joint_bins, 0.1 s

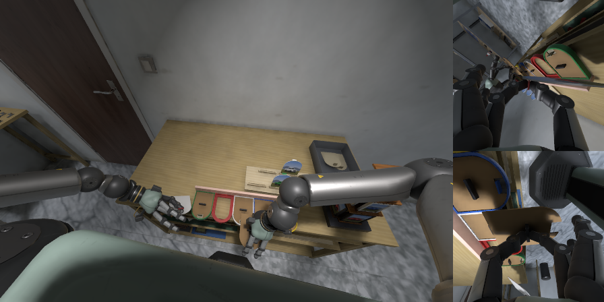R joints 76 31 -109 133 -63 -28 0, 285 -53 92, -1 23 -97, -100 -5 0, 0, tips 0 -11 143, 23 78 145, 0 7 145, -23 78 146. L joints 53 92 -97 123 -26 28 -22, 294 237 142, 3 -82 -57, 74 40 -53, 0, tips 0 10 144, 23 -77 145, 0 -6 146, -23 -78 145. Torso joints 822. Base. Head 11 50. Camera 128 17 744, 63 12 -77, 19 -98 0

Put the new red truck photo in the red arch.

128 128 128 128 128 128 128 0 128 128 128 128 128 128 128 128 128 128 128 128 121 114 141 138 118 102 120 0 128 128 128 128 128 128 128 128 128 128 128 128 128 128 128 128 128 128
